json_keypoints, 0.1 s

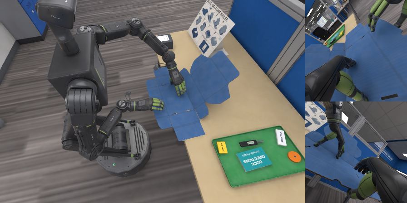R 353 -65 802, 69 -9 -72, 71 -10 70, 61, tips 15 8 124, 21 85 125, 4 85 125, -12 85 122, -27 84 111. L 501 58 794, 8 -1 -100, -21 98 -3, 96, tips 15 12 123, 21 -103 125, 4 -103 124, -13 -103 122, -28 -102 104. Base. Camera 271 -638 1664, 5 58 -81, 98 -19 -7
{"right": {"points": [269.9, -54.2, 887.8, 324.1, -60.9, 773.4, 381.9, -68.7, 830.3], "thumb": [15.0, 8.3, 124.5], "index": [21.2, 84.6, 125.4], "middle": [4.0, 84.8, 125.4], "ring": [-12.4, 85.0, 121.7], "little": [-26.8, 83.5, 110.7]}, "left": {"points": [491.7, 59.2, 914.0, 488.5, 114.6, 792.8, 513.4, 1.3, 796.0], "thumb": [14.5, 11.8, 123.1], "index": [21.1, -103.0, 125.1], "middle": [4.3, -102.5, 124.5], "ring": [-12.6, -103.3, 121.9], "little": [-27.8, -101.9, 103.7]}, "base": [0.0, 0.0, 0.000]}

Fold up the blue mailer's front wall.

{"right": {"points": [271.5, -54.6, 887.6, 325.9, -61.4, 773.6, 382.8, -69.1, 829.1], "thumb": [15.0, 10.8, 124.5], "index": [21.2, 84.4, 125.4], "middle": [4.0, 85.0, 125.4], "ring": [-12.5, 84.5, 121.8], "little": [-27.8, 86.9, 109.6]}, "left": {"points": [490.5, 60.6, 901.1, 485.7, 117.5, 780.7, 510.4, 4.2, 782.0], "thumb": [15.1, 8.1, 124.2], "index": [21.2, -102.3, 125.5], "middle": [3.3, -104.4, 126.5], "ring": [-12.5, -103.4, 121.9], "little": [-27.8, -102.0, 103.6]}, "base": [0.2, 0.0, 0.000]}
